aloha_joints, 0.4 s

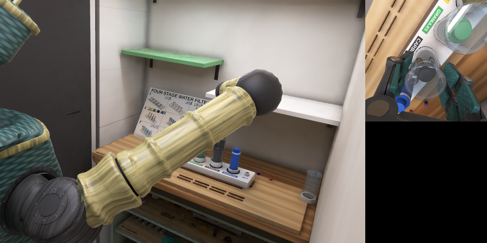R joints 130 37 41 83 -56 -74 -77, 848 -320 982, 0 0 -100, 97 26 0, 54. Torso joints 523. Base. Camera -314 -626 1479, 87 36 -33, 41 -91 9
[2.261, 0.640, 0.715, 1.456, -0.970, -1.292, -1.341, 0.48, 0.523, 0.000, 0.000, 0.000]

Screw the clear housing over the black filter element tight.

[2.328, 0.569, 0.567, 1.458, -0.848, -1.212, -0.518, 0.41, 0.523, 0.000, 0.000, 0.000]
